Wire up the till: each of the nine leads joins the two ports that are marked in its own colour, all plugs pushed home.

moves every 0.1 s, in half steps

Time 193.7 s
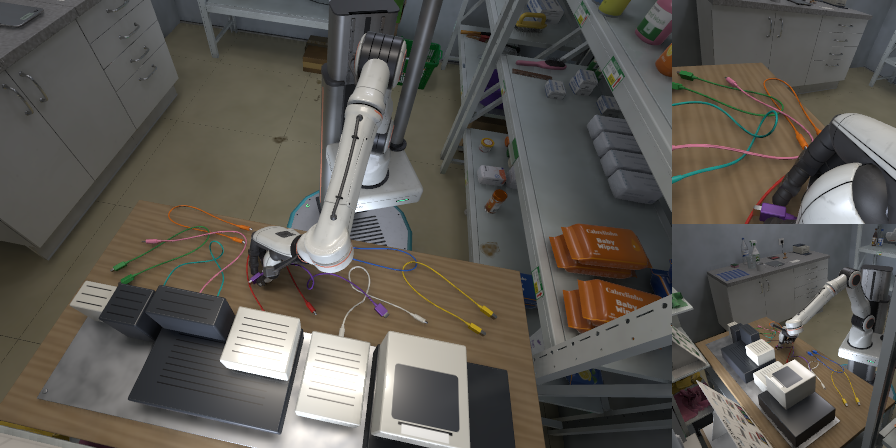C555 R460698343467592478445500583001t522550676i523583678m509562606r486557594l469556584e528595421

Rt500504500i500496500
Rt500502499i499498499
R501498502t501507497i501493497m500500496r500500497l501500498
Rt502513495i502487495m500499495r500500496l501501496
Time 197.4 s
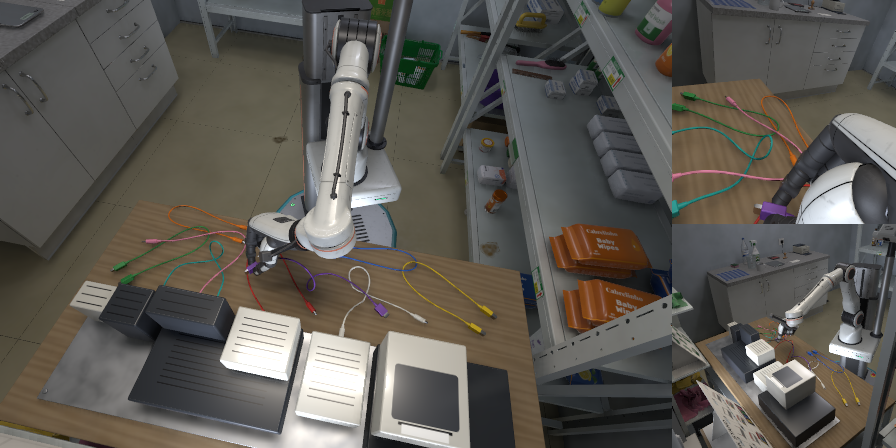C555 R460684343467592478445500583000t522553676i523581678m509564590r486560580l469559572e515592429

R508498502 B499496500
hold
hold
R501494502
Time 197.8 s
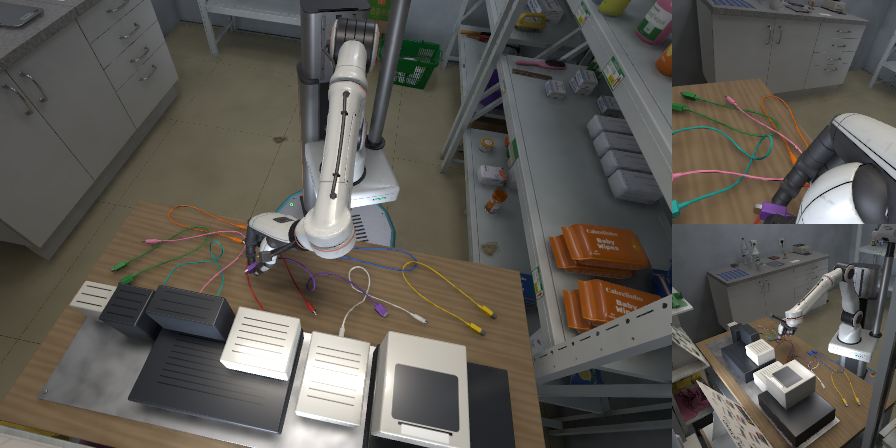C555 R460684343467592478445500583000t522553676i523581678m509564590r486560580l469559572e514592429

R498472501t501516495i502483494r499501499
R497452502499500498500t501517494m500500499
R489456502494496487500i503482493
R479472502487490477500t502518494
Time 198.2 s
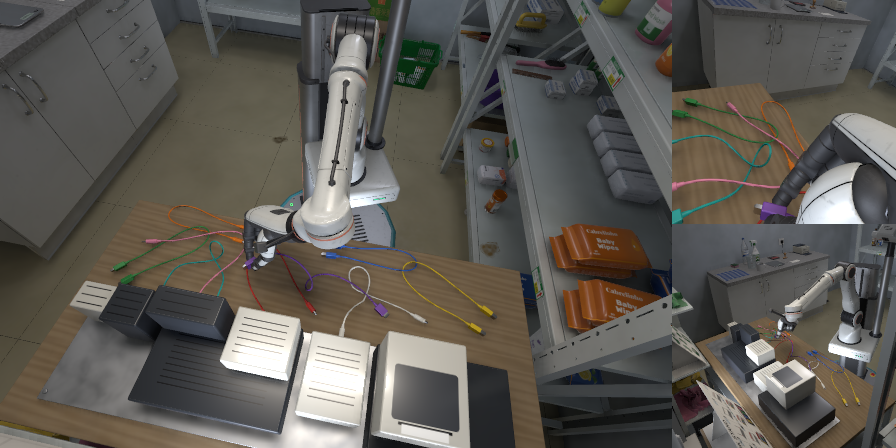C555 R459677343469592477444502583000t521553676i523580677m509564589r485561579l469559572e514591432

R474482501484488472500
R475488502483488471500
R477494501482488469500
R477496501482488469500
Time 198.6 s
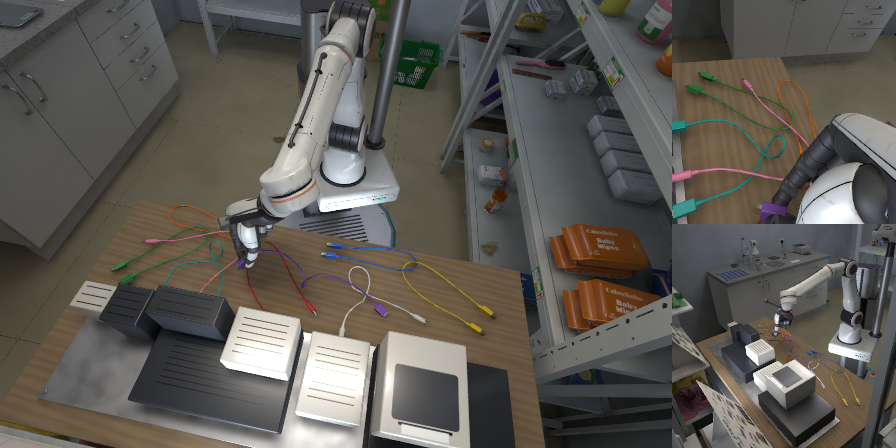C555 R455674342494593463440526576000t522553676i523580677m509564589r485561579l469559572e512589441

R477496501483488471500
R478498500484490472500
R478500500483488471500
R478502500483488471500
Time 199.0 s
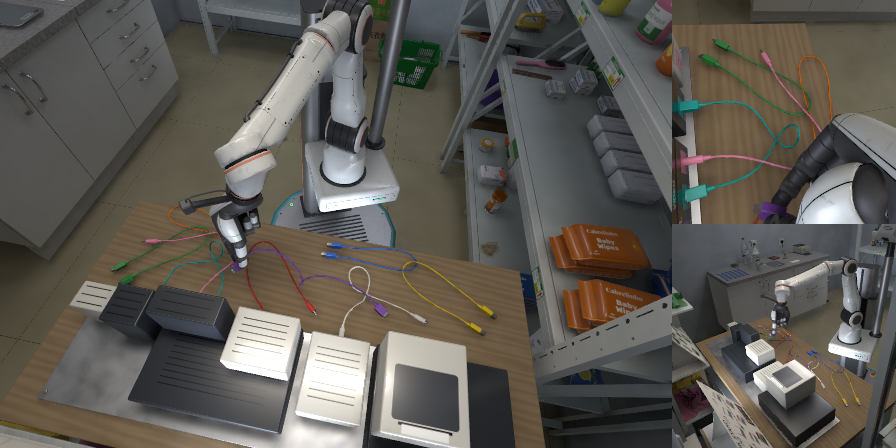C555 R452674341518586452443548566000t522553676i523580677m509564589r485561579l469559572e510588444

R479502502483488471500
R479502502483490471500
R478504500483490471500
R480506499481488472500
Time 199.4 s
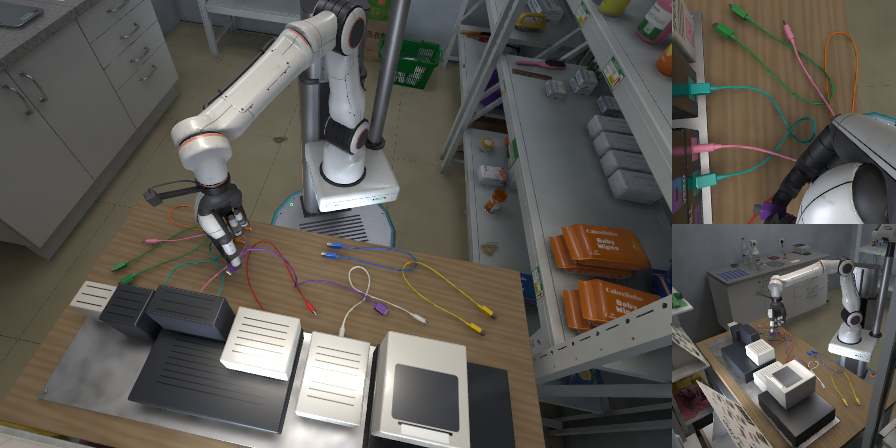C555 R448674340540573445451568554000t522553676i523580677m509564589r485561579l469559572e505589443

R480506499481488472500
R480506499483488471500
R481506496483488471500
R482506495483490471500
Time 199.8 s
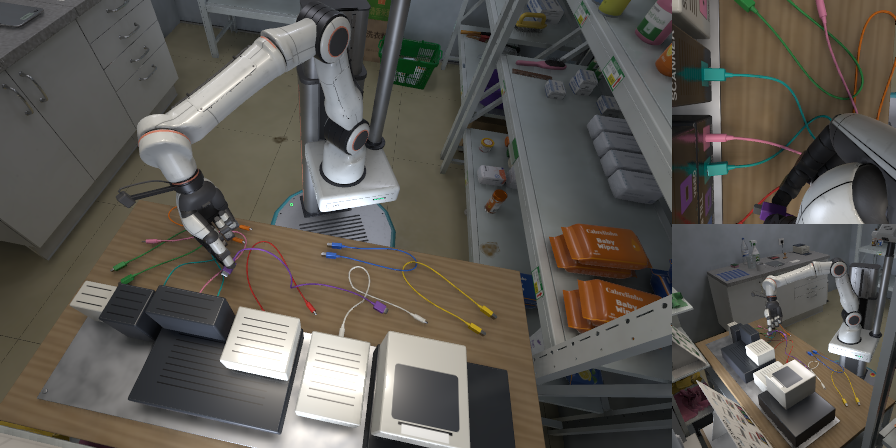C555 R445675339559555441463584540000t522553676i523580677m509564589r485561579l469559572e496592439

R481506496483490471500
R479508494483488471500
R481508493482488469500
R482508491482490469500
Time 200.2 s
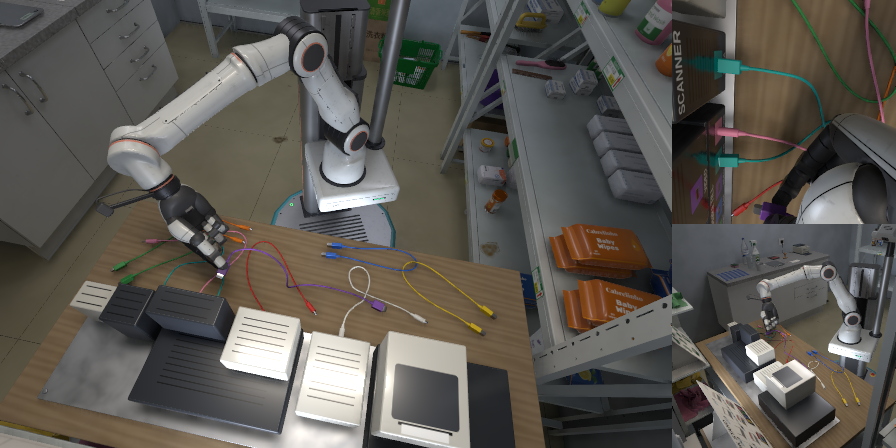C555 R441675338574532441480594527000t522553676i523580677m509564589r485561579l469559572e483598433

R482508488482490469500
R483508485484490472500
R487506477488492482500
R493502471493496490500
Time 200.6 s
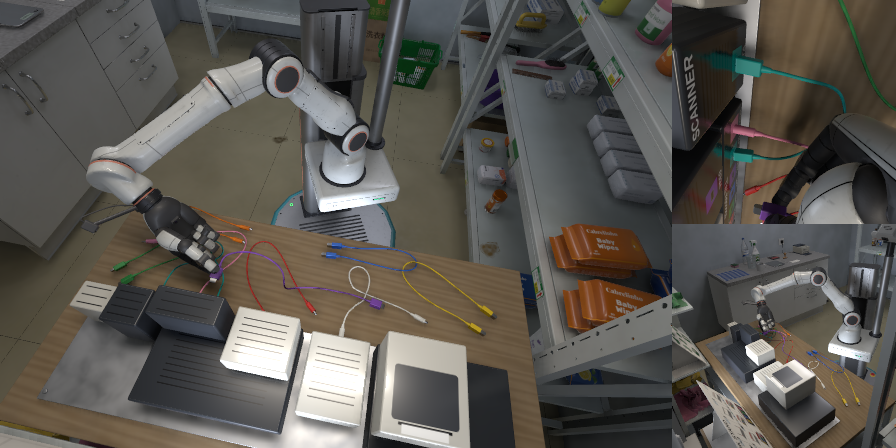C555 R438676334582511444497599515000t522553676i523580677m509564589r485561579l469559572e471608427

R498498479
hold
R501498502
hold
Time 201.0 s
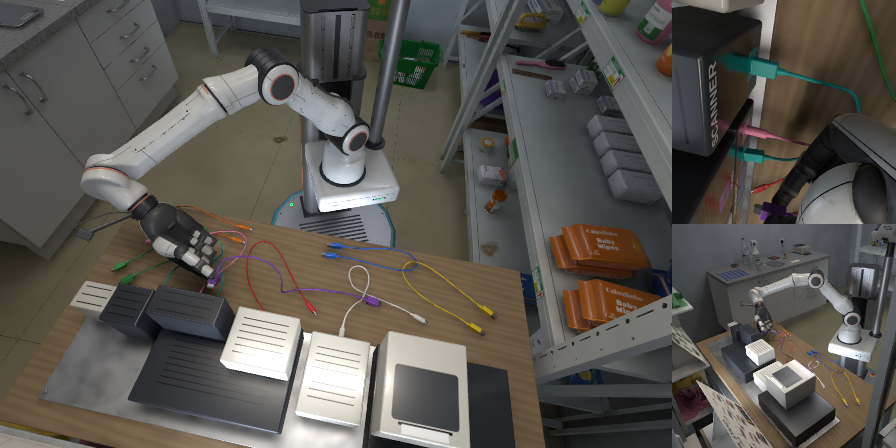C555 R437676332583509445499599514000t522553676i523580677m509564589r485561579l469559572e469610425

hold
hold
R496500486
R490502471499500498500
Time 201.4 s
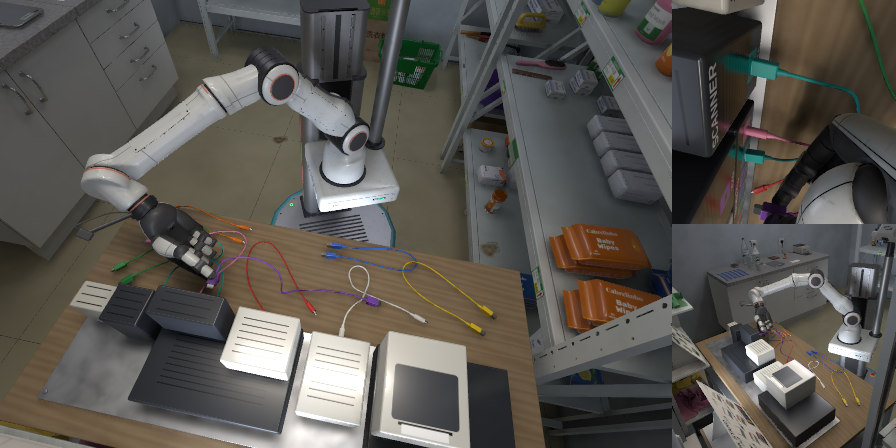C555 R437676331583509445499599514000t522553676i523580677m509564589r485561579l469559572e469610424

R492504462
R494502466
R498498479
R500498493
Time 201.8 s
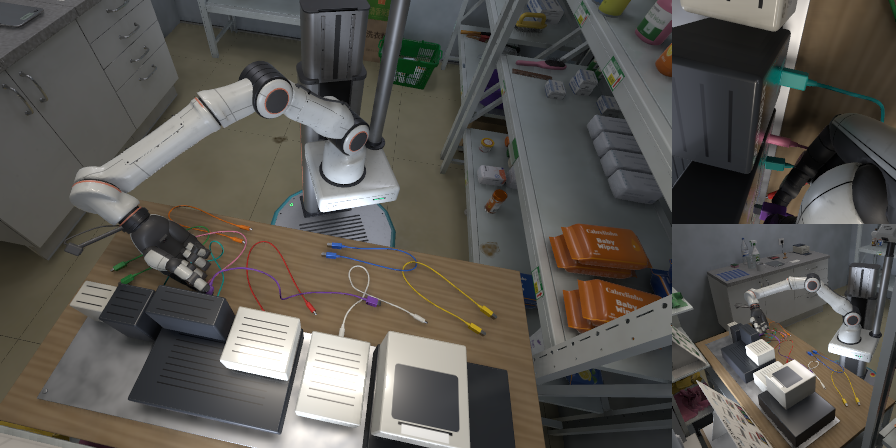C555 R435677324583508445500599514000t522553676i523580677m509564589r485561579l469559572e465616420

hold
hold
hold
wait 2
R499498503
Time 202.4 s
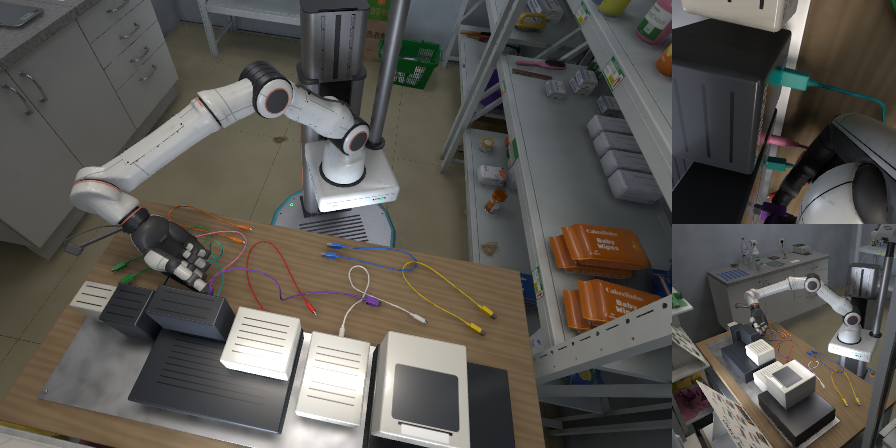C555 R435677323583508445500599514000t522553676i523580677m509564589r485561579l469559572e466615420

hold
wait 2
R504498502
R503498501499498498500
R503498498
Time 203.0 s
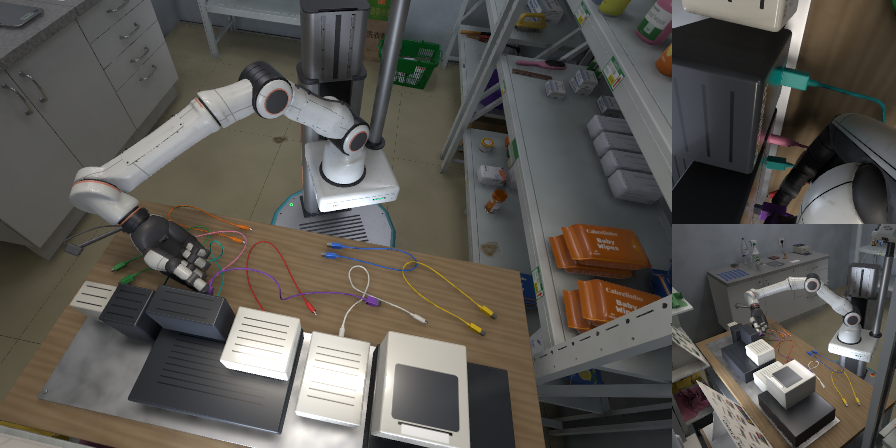C555 R435677323583507445500599514000t522553676i523580677m509564589r485561579l469559572e465616420

R501498494
R501498494
R501498497
R502498496
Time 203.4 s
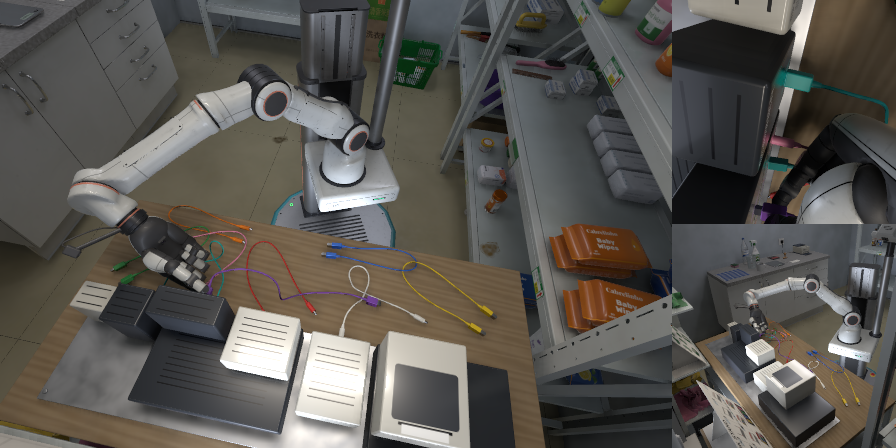C555 R435677323583507445500599514000t521553676i523580677m509564589r485561579l469559572e465617419

hold
hold
hold
R502498496
R503498493
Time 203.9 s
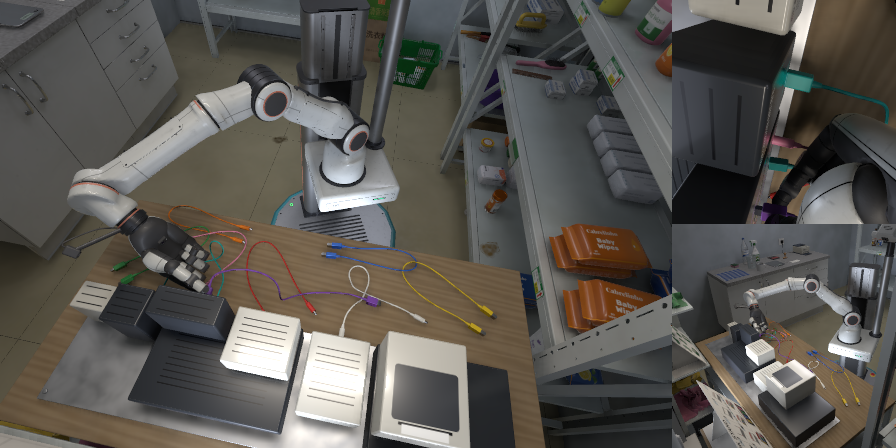C555 R435677323583507445500599514000t520553676i523580677m509564589r485561579l469559572e465617419

hold
hold
hold
Rt506518494
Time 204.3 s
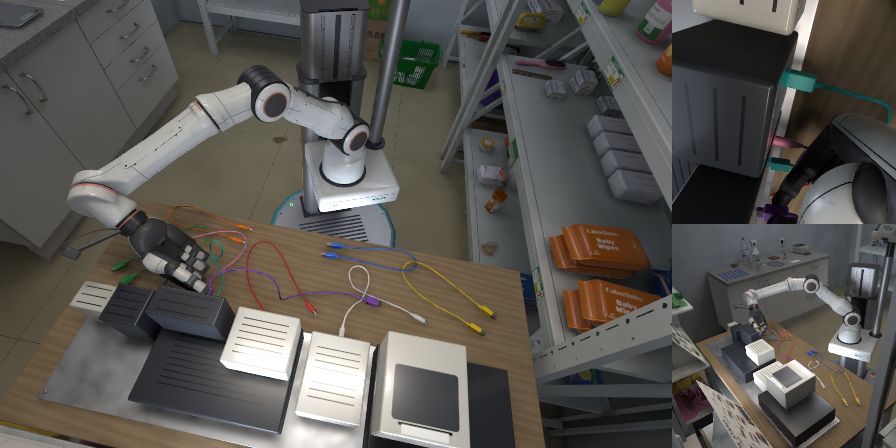C555 R435677322583507445500599514000t518553676i523580677m509564589r485561579l469559572e464617419

hold
hold
hold
R502496496t507518494i502483494
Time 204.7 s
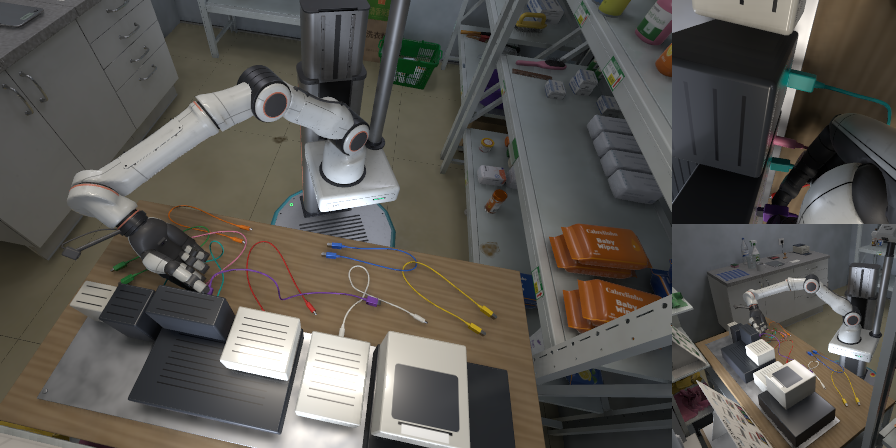C555 R435677322583507445500599514000t519553676i523580677m509564589r485561579l469559572e464617419

R501496494
hold
hold
hold
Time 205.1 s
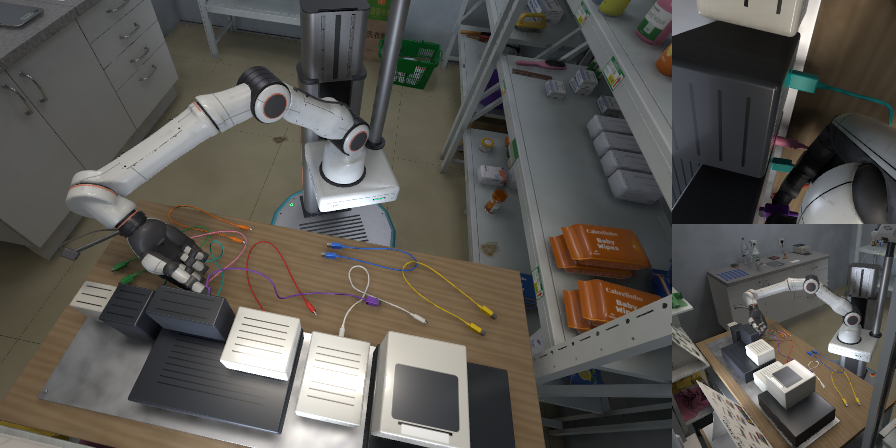C555 R435677321583507445500599514000t521553676i523581678m509564589r485561579l469559572e464618418

hold
hold
hold
hold
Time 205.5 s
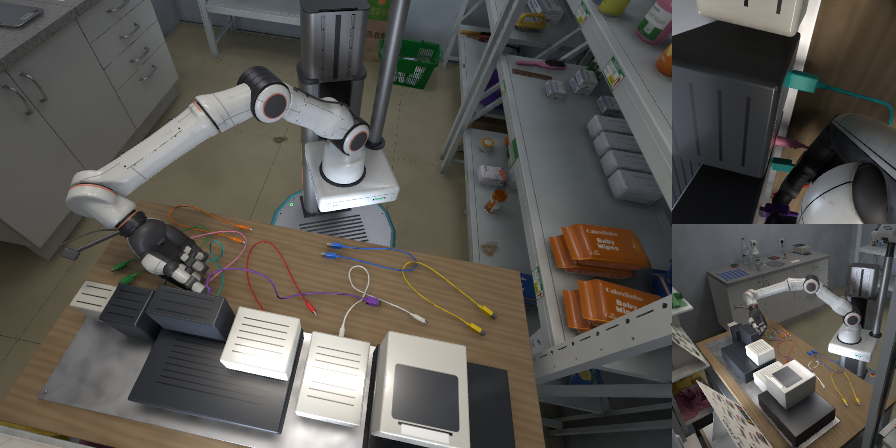C555 R435677321583507445500599514000t521553676i523581678m509564589r485561579l469559572e464618418

hold
hold
hold
hold
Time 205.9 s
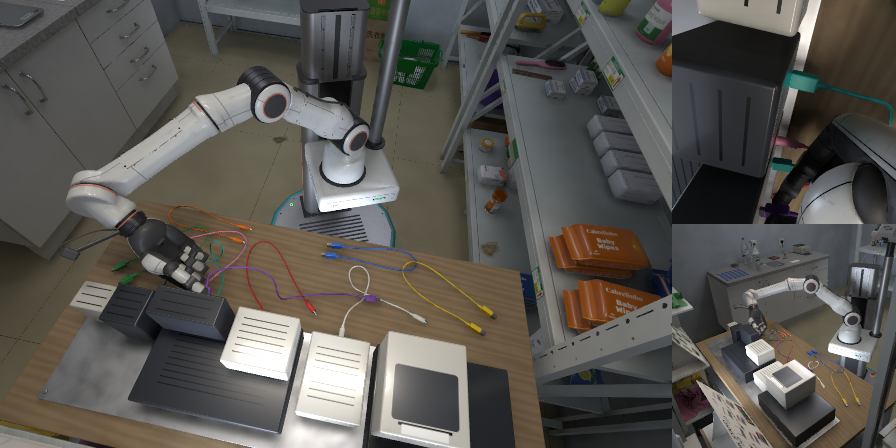C555 R435676321583507445500599514000t521553676i523581678m509564589r485561579l469559572e464618418

hold
hold
hold
hold
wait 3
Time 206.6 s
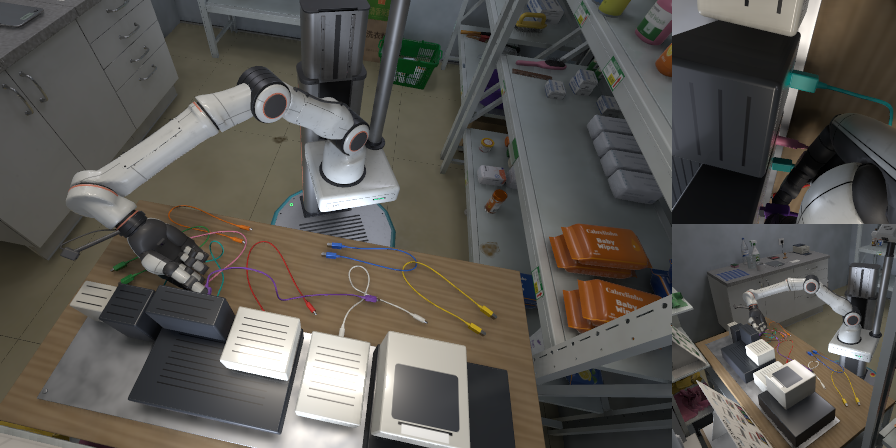C555 R435676321583507445500599514000t521553676i523581678m509564589r485561579l469559572e464618418

R502498503
R504498507
R504498509
R504498509
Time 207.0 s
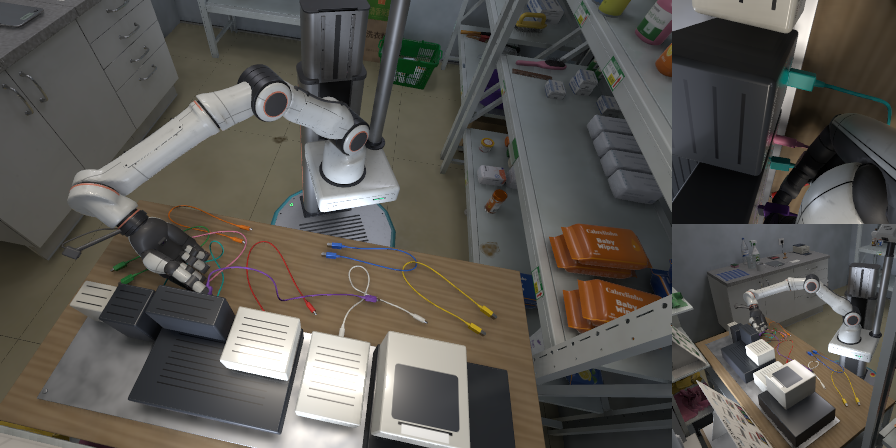C555 R435676322583507445501599513000t522553676i523581678m509564589r485561579l469559572e465617419

R504498507
R507500503
hold
hold
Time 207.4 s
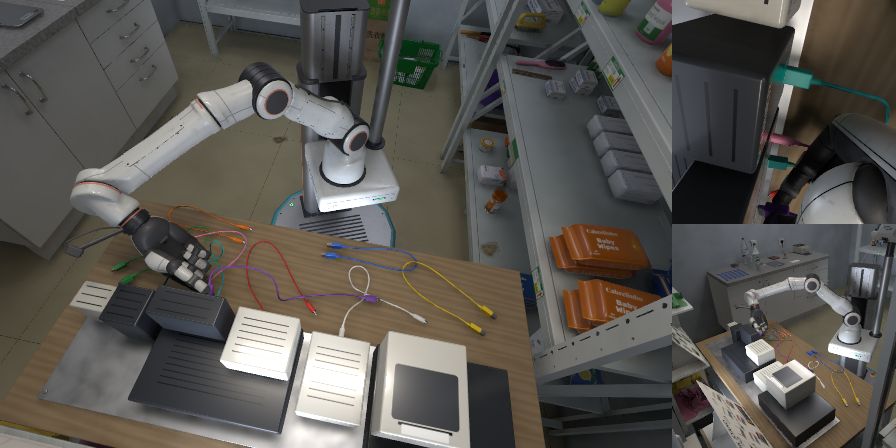C555 R436677323583507445501599514000t522553676i523581678m509564589r485561579l469559572e465616419

hold
R505498504496514505500
R506498506491526508500
R510496508491532508500
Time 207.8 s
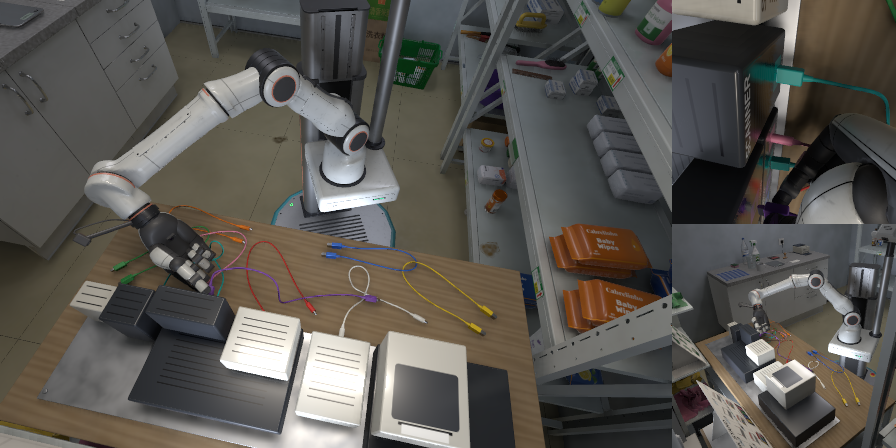C555 R436677323576507435499600509000t522553676i523581678m509564589r485561579l469559572e470610423

R508500504493530507500
R506498501494520506500t502517494i503482493
R501498497
R499498496
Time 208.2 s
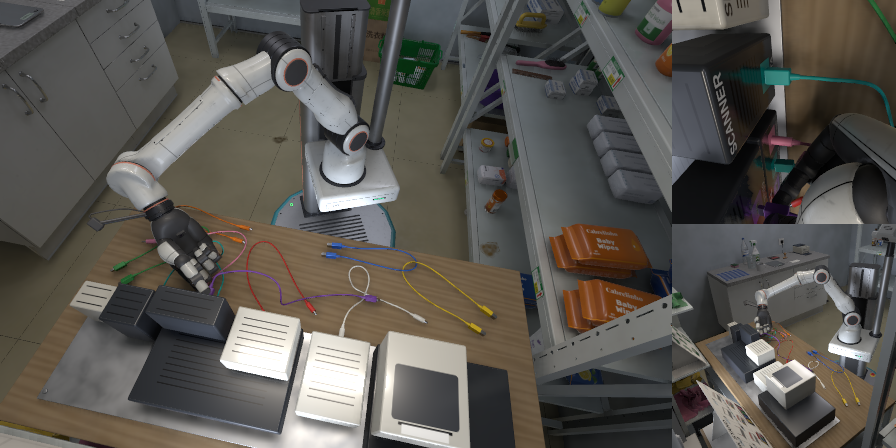C555 R436677322567507426497600506000t522553676i523580678m509564589r485561579l469559572e476603429

R501498494
R502498496
hold
hold
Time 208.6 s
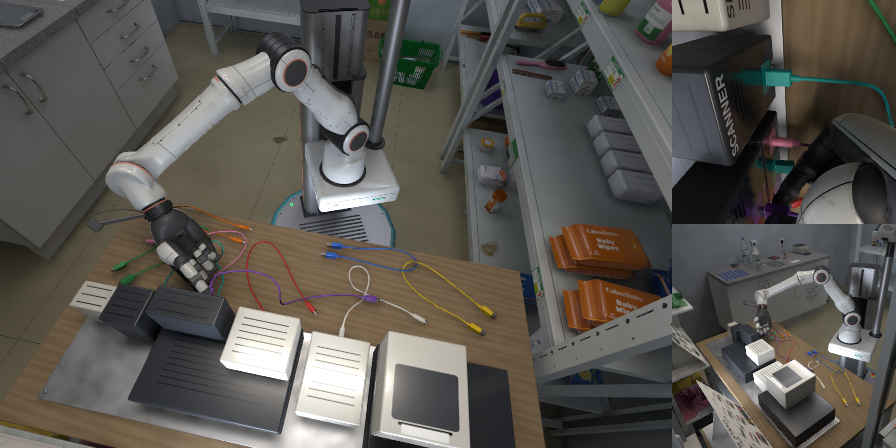C555 R436677322568507427496600507000t521553676i523580678m509564589r485561579l469559572e476603429

R504498495
R503498493
hold
hold
